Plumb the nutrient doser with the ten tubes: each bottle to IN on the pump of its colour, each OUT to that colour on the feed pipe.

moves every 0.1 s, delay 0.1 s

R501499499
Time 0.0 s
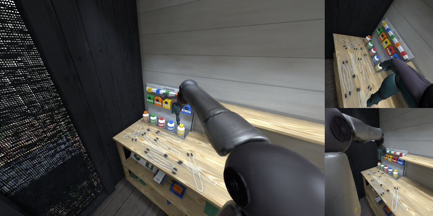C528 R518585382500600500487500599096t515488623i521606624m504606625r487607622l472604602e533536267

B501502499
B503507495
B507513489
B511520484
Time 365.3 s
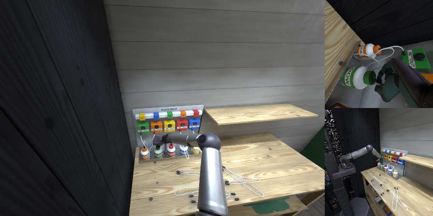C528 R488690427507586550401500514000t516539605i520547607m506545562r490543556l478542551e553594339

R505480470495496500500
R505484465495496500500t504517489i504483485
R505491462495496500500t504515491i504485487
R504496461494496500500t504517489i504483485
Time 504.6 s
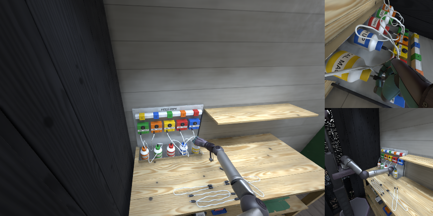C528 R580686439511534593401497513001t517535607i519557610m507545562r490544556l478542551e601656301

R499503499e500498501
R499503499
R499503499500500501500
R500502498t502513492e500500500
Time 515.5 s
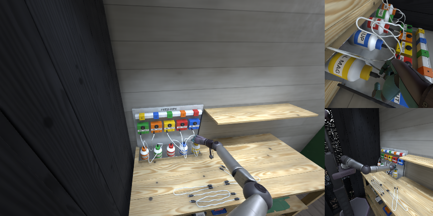C528 R580686441513547587401500515016t517525607i517569608m506544573r490541563l479539559e602641307

R498497494i498509499r500500505
R497494487i498508499m499500502
R495489477i499503500
R495484470m500500499
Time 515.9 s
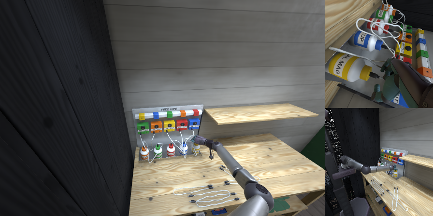C528 R580686440513547587401500515025t516521606i516578607m506543575r490540569l478539560e603640306

R494474465i499499501r500500499
R494468462499499500500t501505500i500495501r500500497
R497471459497497498500t500503500i501488501
R501481457493493496500r500500497
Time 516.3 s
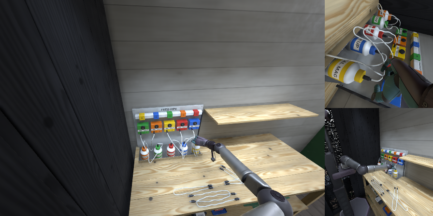C528 R578678429513547587401500515025t516521606i516578607m506544575r490540569l478539560e610633296

R504490461490489493500i501495500
R504495466487487491500i500497500r500500499
R503498470485485490500
R503500472484485490500i500496499
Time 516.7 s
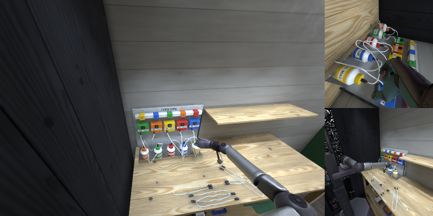C528 R579674417508554584400508505018t516523606i517569608m506543574r490540566l478539560e614621289

R503501473484485490500t501508498i502490496m500500497r500501498l501500498
R503502473485485490500t501502500i501498499m500500499r500501500l501500500
R503502473485485490500t501509497i501493497m500500498r500500498l500500499
R502503473484484490500t501500501i499505502m500500502r500500501l500500501
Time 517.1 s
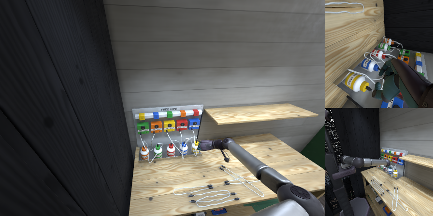C528 R580675407501568574403518485010t517528605i518561606m506543572r490541565l479539558e612611291

R502504473484484490500t500499501
R502506473484485490500t500497502i499506502
R502506474485485490500
R502507474485485489500
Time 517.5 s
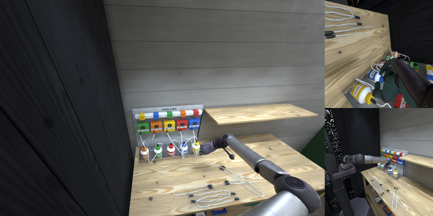C528 R581678397497581558411525461012t517528606i517566607m506543574r490541566l479539559e608603296

R501507475485484489500
R501508475484485490500
R501509475484485490500
R501510475484485490500
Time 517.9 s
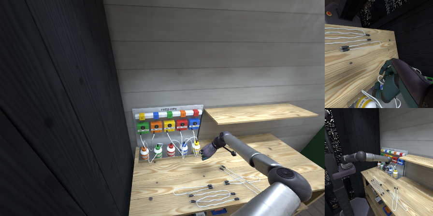C528 R582680389498589545422527444013t517527607i517567608m506543574r490541566l479539559e605599300

R501511476485485489500
R501511476485484489500
R500511476485485490500
R500512476484485490500
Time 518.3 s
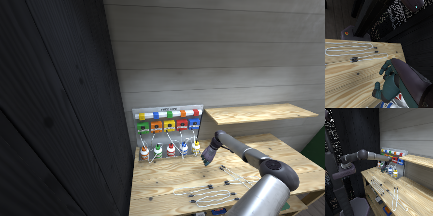C528 R583684380503596529436524427013t517527607i517567608m506543574r490541566l479539559e601597306

R500513477484485490500
R499514477484484489500
R499514477485484490500
R500515477485485490500
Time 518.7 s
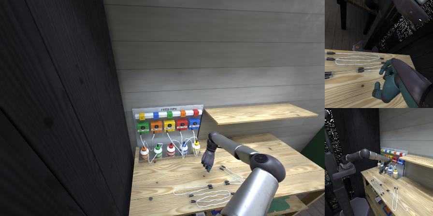C528 R583689372511599512453516413013t517527607i517567608m506543574r490541566l479539559e596597312

R500515477485485489500
R500516478485485489500
R499516479485485489500
R499517479485485490500
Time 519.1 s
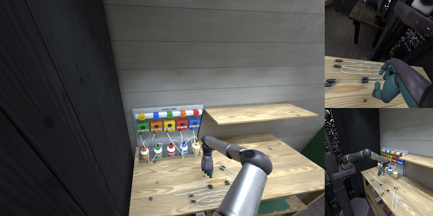C528 R584694364522598498471504404013t517527607i517567608m506543574r490541566l479539559e591599319

R499518479485485490500
R499519479484484490500
R499520480485484489500e482522521
R499521481485484489500
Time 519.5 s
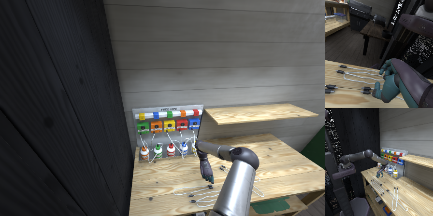C528 R584700357534593486488489401013t517527607i517567608m506543574r490541566l479539559e585603325

R499522482485485489500
R499524483485485490500
R499530484487487491500
R499534485489489493500
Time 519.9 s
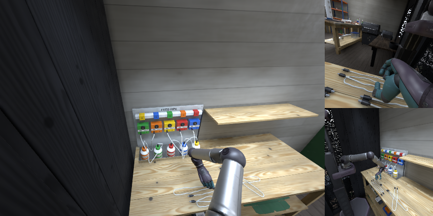C528 R585708351549584477503472404013t517527607i517567608m506543574r490541566l479539559e579611332

R499526489
R499514494
R500504497
hold
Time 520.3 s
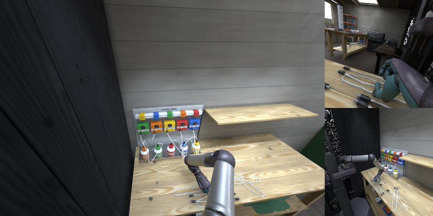C528 R585717347556579474510463408013t517527607i517567608m506543574r490541566l479539559e574619336

R500500499
hold
R502507501
R506520503
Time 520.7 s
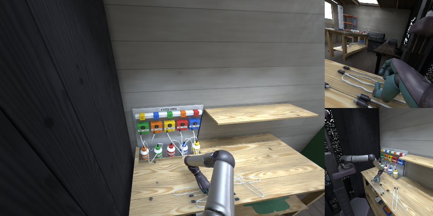C528 R585717347556579474510463408013t517527607i517567608m506543574r490541566l479539559e574620336

R508527503e498528501
R506525502
R502517505
R500508513
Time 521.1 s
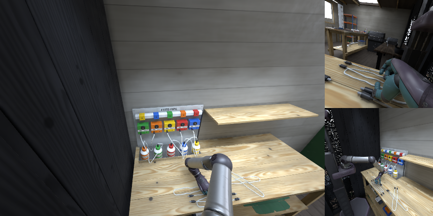C528 R587725348556579474510463408013t517527607i517567608m506543574r490541566l479539559e573627336

R498503521
R497501525
R497501526
R497500527
